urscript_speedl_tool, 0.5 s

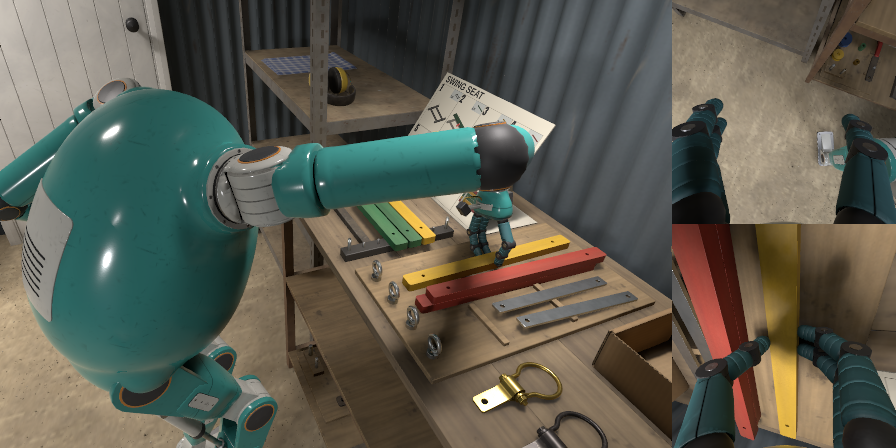R 349 586 780, 11 96 -24, -38 27 89, 29, tips 0 -24 146, 12 22 147, -12 22 147. L -429 858 1122, 39 86 33, 65 0 -76, 126, tips 0 75 145, 12 -74 147, -12 -74 147. Base. Camera 1441, 2 55 83, 100 -3 0

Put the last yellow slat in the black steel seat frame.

speedl(in_tool([0.000, -0.002, -0.013, 0.00, 0.00, 0.00]), a=5) # right
rq_move(249) # right
set_thumb([0.000, 0.062, -0.032]) # right
set_index([0.000, -0.046, -0.022]) # right
set_middle([0.000, -0.047, -0.022]) # right
speedl(in_tool([0.000, 0.000, 0.000, 0.00, 0.00, 0.00]), a=5) # left
rq_move(0) # left
set_thumb([0.000, 0.000, 0.000]) # left
set_index([0.000, 0.000, 0.000]) # left
set_middle([0.000, 0.000, 0.000]) # left
set_base([0.000, 0.000, 0.000])
